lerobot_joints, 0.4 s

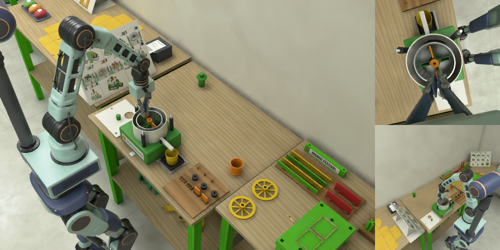R joints -3 18 3 124 -2 38 97, 412 36 955, 0 0 -100, -100 0 0, 4. Torso joints 383. Base. Camera -288 -1111 2264, 44 53 -72, 77 -64 0
{"j1.pos": -2.8, "j2.pos": 17.8, "j3.pos": 3.1, "j4.pos": 124.4, "j5.pos": -1.8, "j6.pos": 37.9, "j7.pos": 97.0, "grip.pos": 3, "t1.pos": 382.9, "forward.pos": 0.0, "left.pos": 0.0, "turn_left.pos": 0.0}

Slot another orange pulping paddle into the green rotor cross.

{"j1.pos": -3.0, "j2.pos": 18.6, "j3.pos": 2.9, "j4.pos": 124.8, "j5.pos": -1.8, "j6.pos": 36.6, "j7.pos": 97.2, "grip.pos": 0, "t1.pos": 382.9, "forward.pos": -0.1, "left.pos": 0.1, "turn_left.pos": 0.0}
